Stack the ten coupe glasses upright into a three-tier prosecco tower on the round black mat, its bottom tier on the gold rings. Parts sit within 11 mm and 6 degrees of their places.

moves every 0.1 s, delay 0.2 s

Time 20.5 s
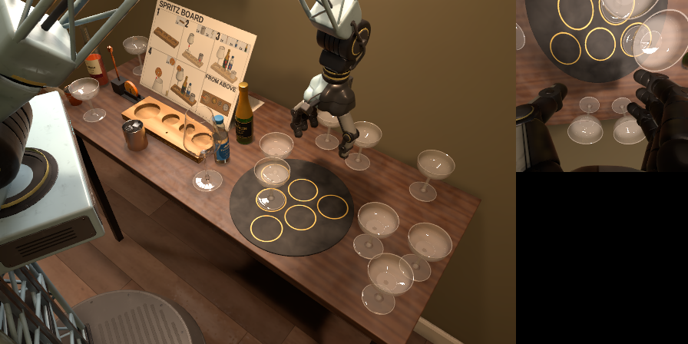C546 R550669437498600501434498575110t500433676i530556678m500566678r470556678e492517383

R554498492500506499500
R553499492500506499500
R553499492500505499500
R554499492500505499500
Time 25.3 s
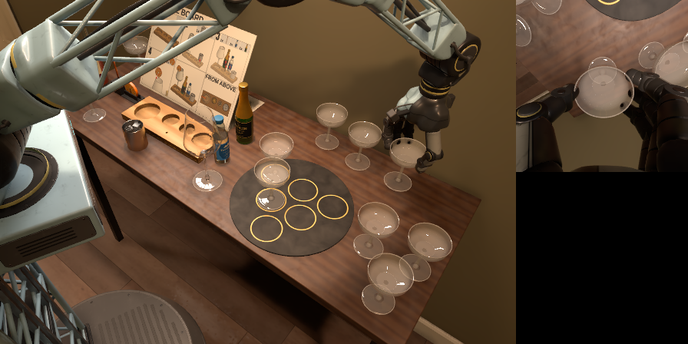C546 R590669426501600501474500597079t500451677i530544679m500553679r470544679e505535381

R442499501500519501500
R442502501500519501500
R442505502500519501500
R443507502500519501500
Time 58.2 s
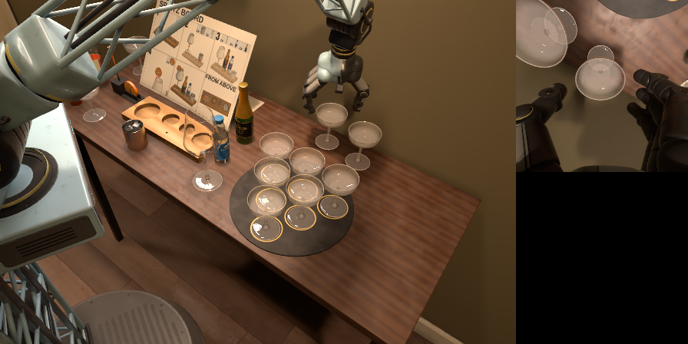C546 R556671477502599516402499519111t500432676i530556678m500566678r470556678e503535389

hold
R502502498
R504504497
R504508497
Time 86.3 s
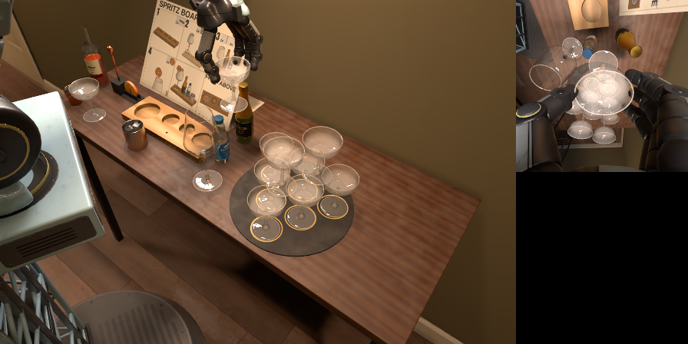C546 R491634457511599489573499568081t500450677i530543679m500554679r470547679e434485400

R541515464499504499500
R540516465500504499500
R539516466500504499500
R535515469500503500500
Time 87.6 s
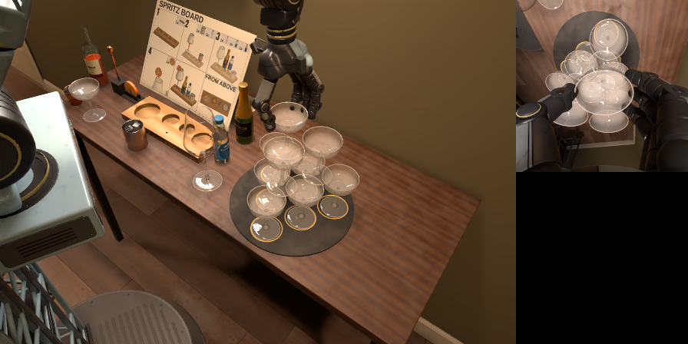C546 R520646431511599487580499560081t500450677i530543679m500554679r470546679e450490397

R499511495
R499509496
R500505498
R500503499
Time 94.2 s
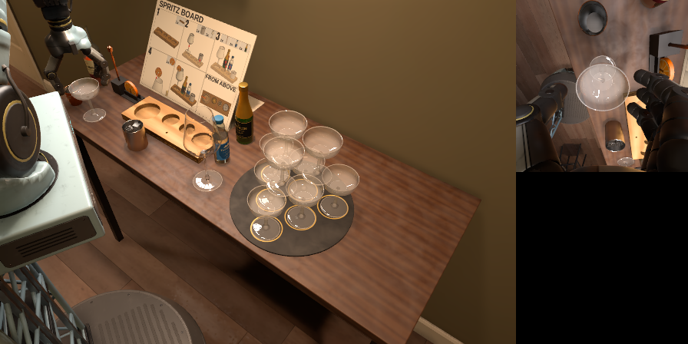C546 R369678510500600499580500560111t500433676i530556678m500567678r470556678e391513452

hold
hold
Rt500508501i500494500m500494501r500494500
hold
R500500500t500508501i500495500m500494501
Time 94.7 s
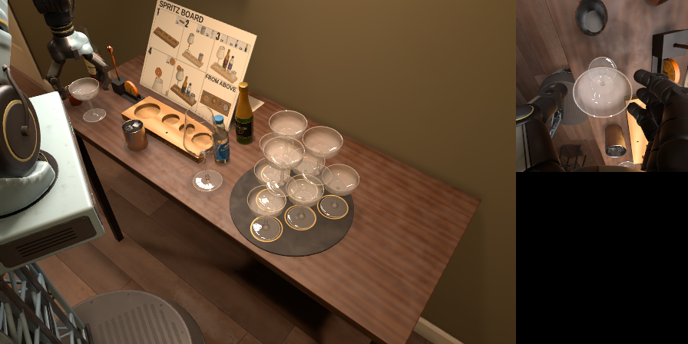C546 R369680510500600500580500560110t500433676i530556678m500567678r470556678e391514452

Rt500508500i500496500m500494500r500496500
Rt500508500i500496500m500494500r500496500
Rt500508500i500496500m500494500r500496500
Rt500509500i500496501m500494500r500496501
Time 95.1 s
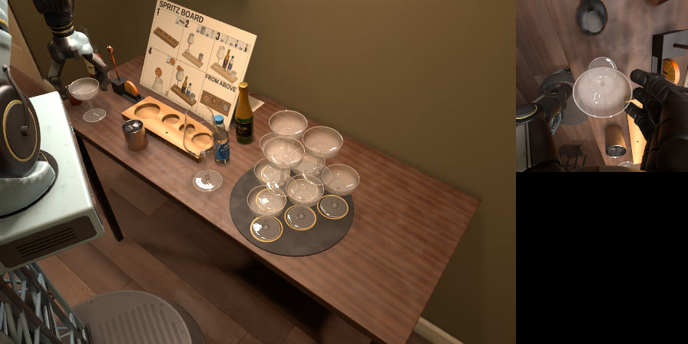C546 R369680511500600500580500560093t500442677i530550678m500559679r470550678e391514452

Rt500509500m500494500
Rt500509500i500496501m500494500r500496501
Rt500509499i500495500r500495500
Rt500509499i500494499r500495500
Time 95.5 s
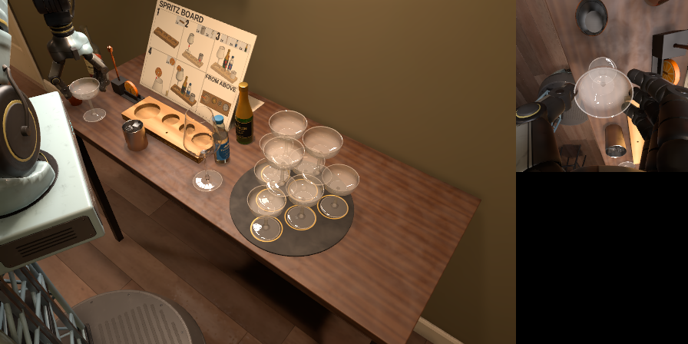C546 R369680510500600500580500560081t500450677i530546679m500554679r470545679e391514452

Rr500494499
R500499500m500494500
R500494500i500496500
R501487499r500496500
R509481495
R518478490
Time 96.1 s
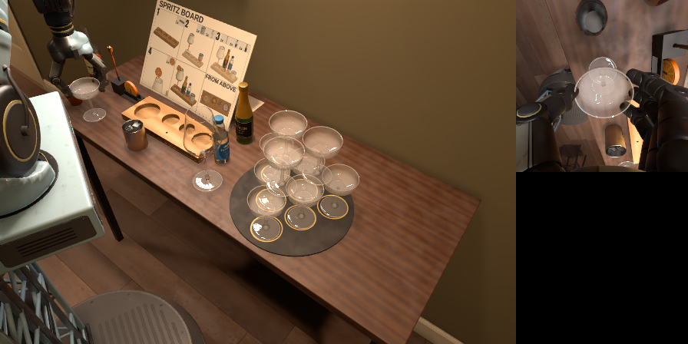C546 R369679511500600500580500560080t500450677i530545679m500554679r470543679e391513451

R530474485
R538471480
R542469478
R543469478e530475468
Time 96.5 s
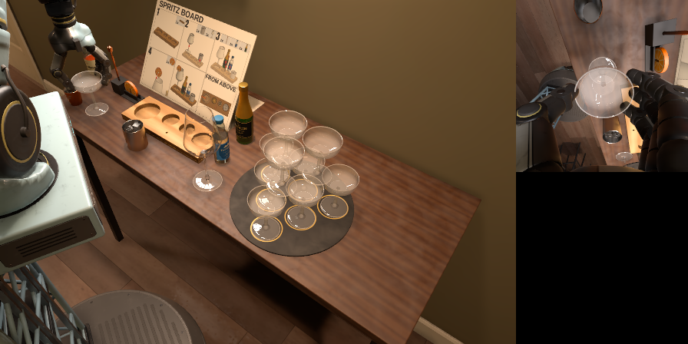C546 R378669506500600500580500560080t500450677i530545679m500554679r470544679e398503442

R543470478500500500500
R544470478
R544470477
R544471477
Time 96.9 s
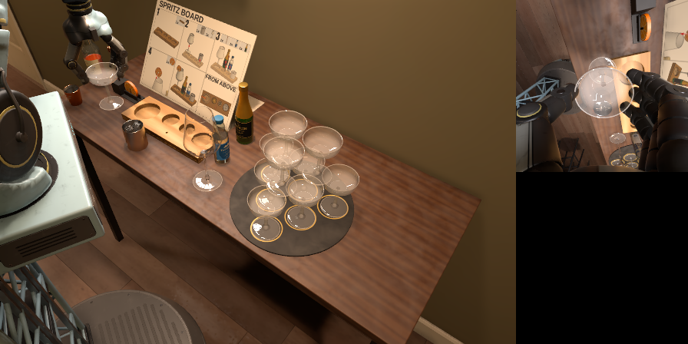C546 R396657496500600501580499560080t500451677i530545679m500554679r470544679e409493427

R544471477
R544471478
R544471478
R544471477
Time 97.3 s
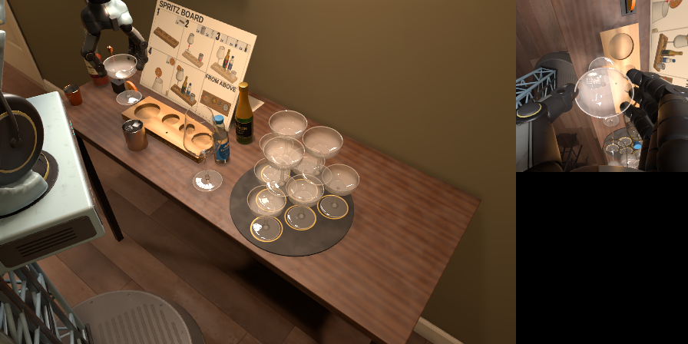C546 R414644486500600501580499560080t500451677i530545679m500554679r470544679e415485411

R544471477
R544471477
R544472477
R545473477
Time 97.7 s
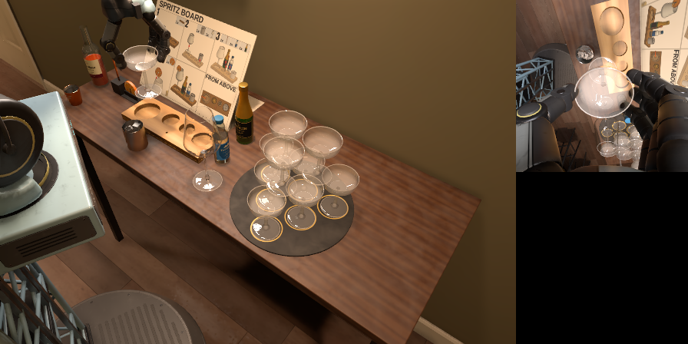C546 R430634478500600501580499560080t500451677i530545679m500554679r470544679e417481399

R545475476
R546477475
R546479474500500499500
R547481473
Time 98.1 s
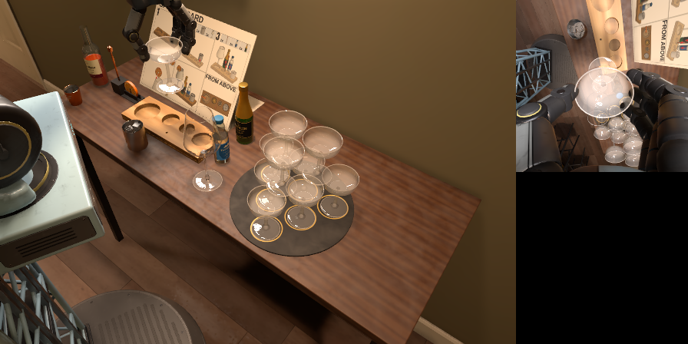C546 R448623467500600501580500560080t500451677i530545679m500554679r470544679e416477387

R547485471
R547488471
R548491470
R548493470
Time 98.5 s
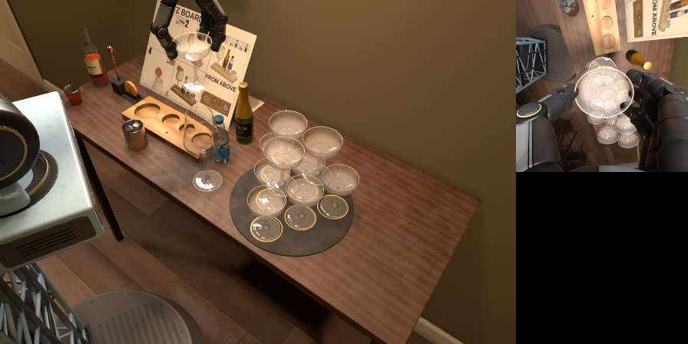C546 R468615456500600501580499560080t500451677i530545679m500554679r470544679e416476380

R548496468
R548498468
R547500469
R547503469
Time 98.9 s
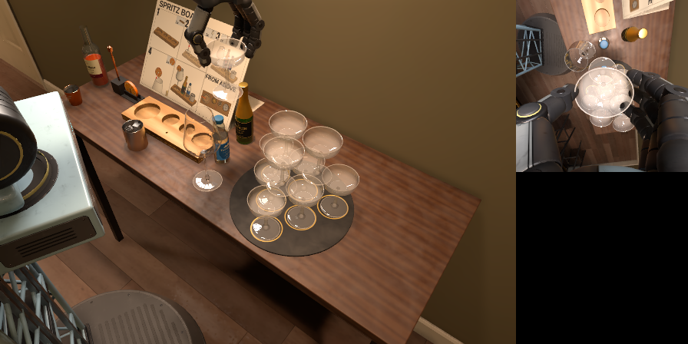C546 R490612441500600501580499560080t500451677i530545679m500554679r470544679e421476377

R547505469500500499500
R547506468
R545507470
R541508473
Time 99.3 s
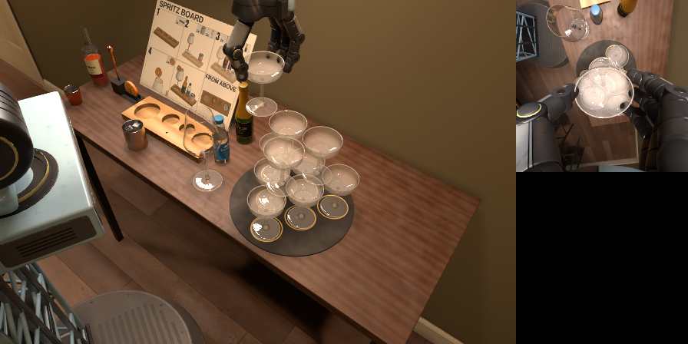C546 R507613429500600501580499560080t500451677i530545679m500554679r470544679e427478378

R530506481
R519503488
R508501494
hold
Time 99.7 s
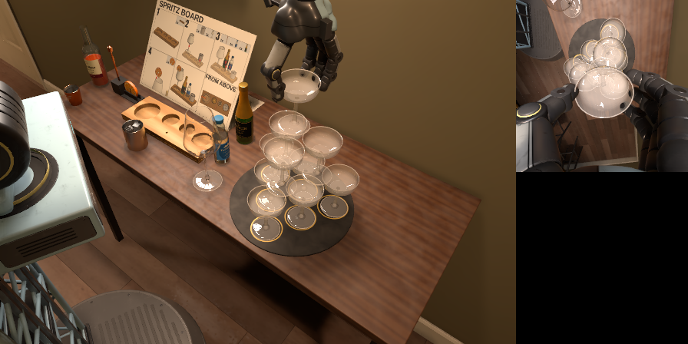C546 R524616417500600501580499560080t500451677i530545679m500554679r470544679e438481378

hold
hold
hold
hold
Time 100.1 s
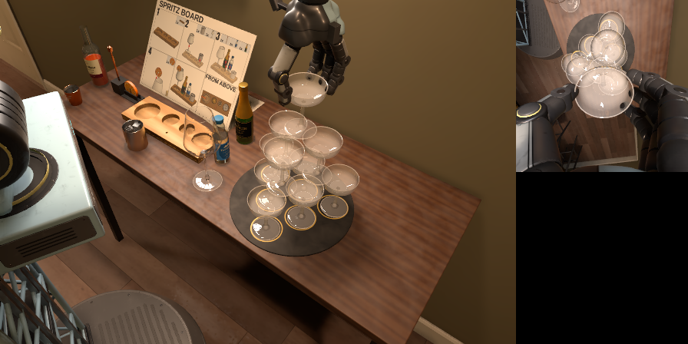C546 R526617416501600501580499560080t500451677i530545679m500554679r470544679e439481378

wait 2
R499505499
R498510498
R497512498
R498510498
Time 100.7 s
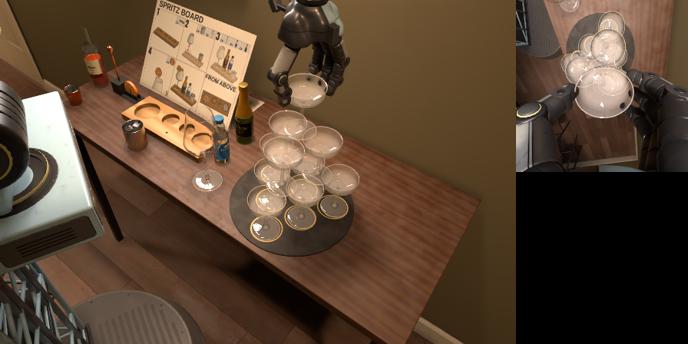C546 R525619416501600501580499560080t500451677i530545679m500554679r470544679e439481379

R499506499
R500504499
hold
hold
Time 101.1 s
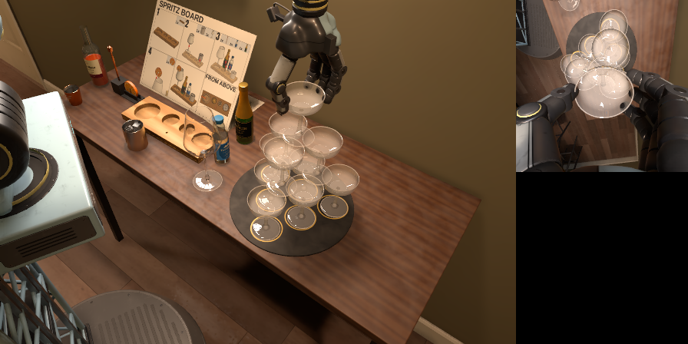C546 R525622416501600501580499560080t500451677i530545679m500554679r470544679e441482379

R500501500
hold
Rt500491500i500506500m500506500r500506500
Rt500492500
Rt500492500i500506500m500506500r500506500
Rt500492499i500506500m500506499r500506500
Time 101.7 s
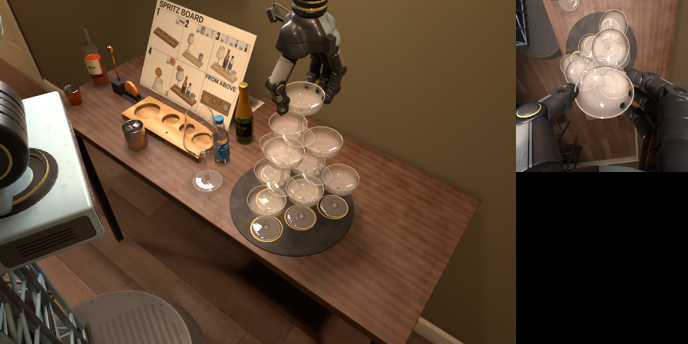C546 R525622416501600501580499560082t500450677i530546679m500555679r470544679e441482379

Rt500492500m500506500
Rt500492499i500504499m500506499r500504499
Rt500493499i500503499r500503499
Rt500494499r500503499
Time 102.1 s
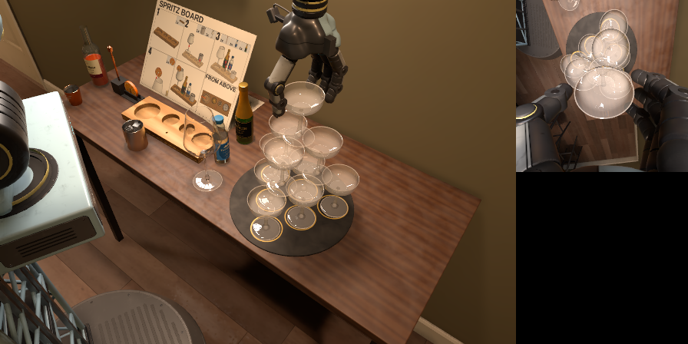C546 R525622416501600501580499560102t500438677i530554679m500564679r470552679e441482379

Rt500496500
Rr500502500
hold
Rr500501500
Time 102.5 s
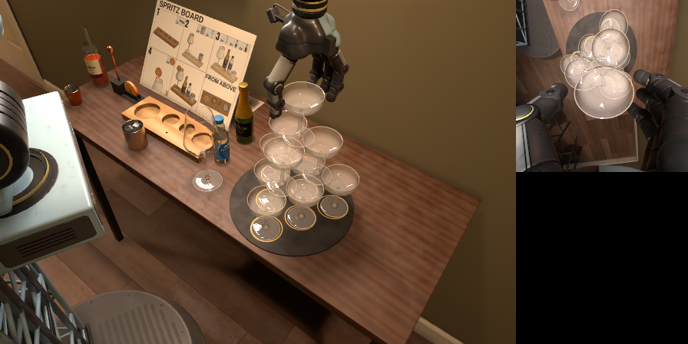C546 R525622416501600501580499560112t500432676i530556678m500567678r470556678e441482379

Rt500501500
R500499500t500504500i500506500m500496500r500506500
R500494500t500501500i500510500m500499500r500510500
R500486500t500496500i500512500m500504500r500512500
R500473500t500491500i500512499m500508500r500512499
R500461500t500489500i500510499m500509500r500510499
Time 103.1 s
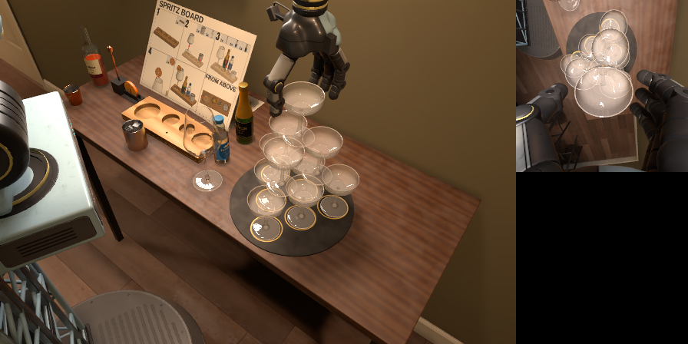C546 R525619416501600501580499560110t500432676i530565679m500566678r470565679e439481379

R499452500i500507500
R500448500r500503500
R500451500t500499500
R500458500m500501500
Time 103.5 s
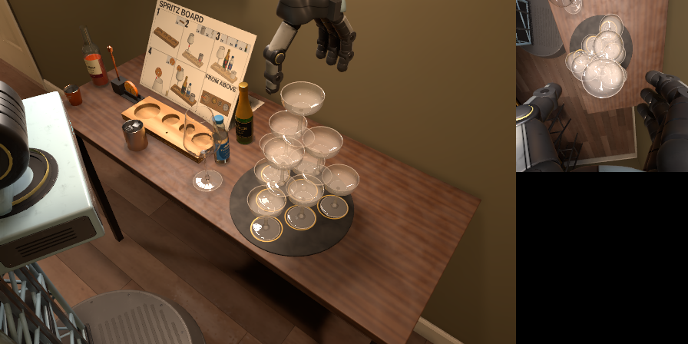C546 R525601416502600501580498560128t500423676i530576678m500574678r470575678e430478374

R501471500
R501484500
R501493500
hold
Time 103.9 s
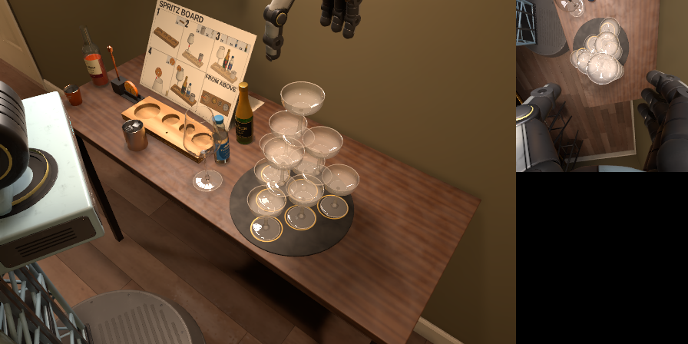C546 R525588416501600501580498560129t500422676i530576678m500575678r470575678e426476372

hold
hold
hold
hold
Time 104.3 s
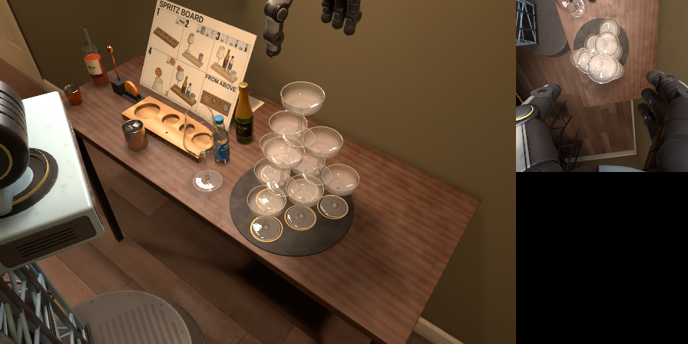C546 R525587416501600501580499560130t500422676i530576678m500575678r470575678e426476372

hold
hold
hold
hold
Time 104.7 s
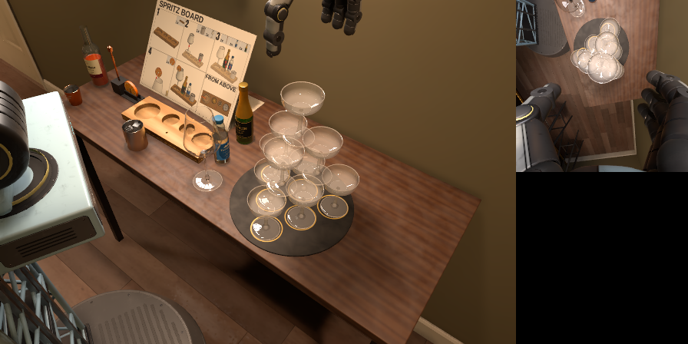C546 R525587416501600501580499560130t500422676i530576678m500575678r470575678e426476372

hold
